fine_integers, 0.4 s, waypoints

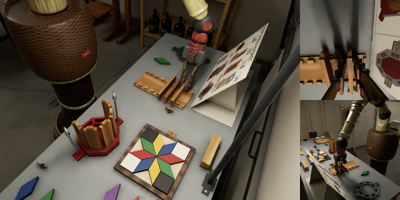R 695 131 49, 0 -26 -96, 100 -1 0, 19. Base. Camera 908 -548 719, -33 57 -75, 84 53 3
69470,13089,4855,20931,20615,-2773,1926,0,0,0

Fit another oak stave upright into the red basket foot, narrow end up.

69495,13125,4770,20934,20612,-2777,27,-12,14,2
